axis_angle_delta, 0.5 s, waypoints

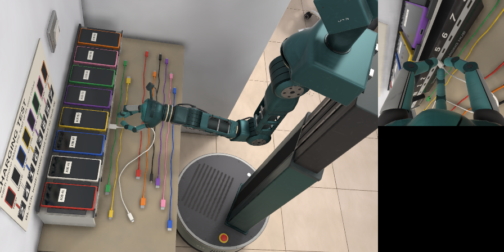R 508 175 92, 78 26 -57, -54 -19 -82, 17, tips 0 -17 153, 14 8 153, -15 9 153. Base. Camera 205 733 1228, 7 -49 -87, -89 -41 17

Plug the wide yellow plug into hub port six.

position: 0.6 -9.6 0.9; rotation: -0.12 0.09 -0.99 27.6; gripper: 0.0; thumb: 0.0 0.9 -0.3; index: -0.9 -0.5 -0.3; middle: 0.9 -0.5 -0.3
base: 0.0 0.0 0.0
